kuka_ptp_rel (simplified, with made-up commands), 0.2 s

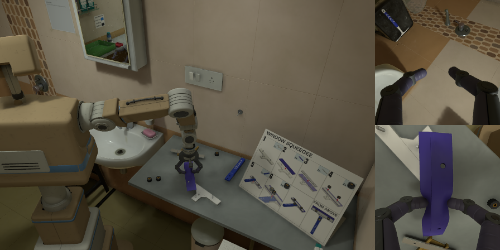R joints 22 107 -76 105 -35 3 0, 123 -604 80, 0 0 -100, -4 100 0, 27, tips 0 -22 130, 0 22 131. L joints 19 46 -37 139 7 -85 -103, 452 286 271, 86 9 -51, 42 46 78, 35, tips 0 26 146, 0 -25 146. Torso joints 607. Base. Camera -891 -566 1076, 82 -3 -57, -4 -100 -1

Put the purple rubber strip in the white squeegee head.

R: PTP_REL {A1 -1.82, A2 0.46, A3 -0.65, A4 -4.23, A5 2.24, A6 3.51, A7 -10.90}
R: GRIP(23.8)
L: PTP_REL {A1 -0.04, A2 0.05, A3 -0.04, A4 -0.06, A5 -0.03, A6 0.11, A7 0.09}
L: GRIP(35.0)
